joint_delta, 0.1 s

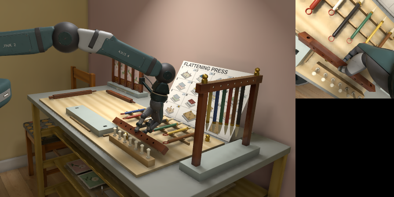R joints -12 72 43 77 -23, 636 123 56, -64 -37 -67, 52 43 -74, 6, tips 16 32 124, 16 62 125, 6 45 62. Torso joints 623. Base. Camera 654 -841 462, 1 96 -28, 100 1 5

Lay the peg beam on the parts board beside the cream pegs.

R499503499497501494t503524491i504476490m500500500 B500500500
